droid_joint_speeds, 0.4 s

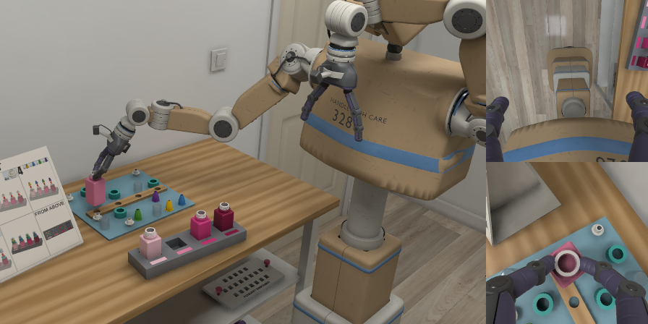R joints 27 29 47 62 -25 -67 93, 440 -704 146, 46 -29 -84, -52 -85 0, 23, tips 0 -20 146, 0 20 146. L joints 154 -6 -108 88 -64 64 -80, 283 18 509, 0 0 -100, 0 -100 0, 126, tips 0 75 146, 0 -74 147. Torso joints 684. Base. Camera 1285 671 973, -67 -60 -44, -69 72 7

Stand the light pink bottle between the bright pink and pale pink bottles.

[-0.38, -0.57, -0.24, 1.18, 0.20, -0.53, 0.36, 0.94, 0.000, 0.000, 0.000, 0.000, 0.000, 0.000, 0.00, -0.02, 0.00, -0.01, 0.00, 0.01, 0.00, 0.00, 0.000, 0.000, 0.000, 0.000, 0.000, 0.000, 0.000, 0.000, 0.000, 0.000]
